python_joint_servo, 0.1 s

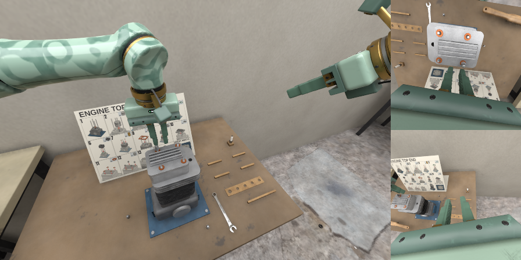R joints 118 72 -76 125 -109 81 0, 493 -235 414, 60 40 -70, 57 -82 2, 22. L joints 118 29 -93 105 -110 111 -126, 460 95 288, 0 0 -100, -25 97 0, 15. Torso joints 264. Base. Head 0 41. Camera 181 0 567, 75 0 -66, 0 -100 0
right.servo_j([2.051, 1.249, -1.327, 2.177, -1.908, 1.418, -0.003])
right.gripper.move(0.022)
left.servo_j([2.052, 0.506, -1.628, 1.836, -1.926, 1.933, -2.194])
left.gripper.move(0.015)
torso.move(0.264)
base.move(0.000, 0.000, 0.000)
head.move(0.001, 0.722)

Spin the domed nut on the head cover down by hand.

left.servo_j([2.043, 0.490, -1.620, 1.822, -1.935, 1.939, -2.089])
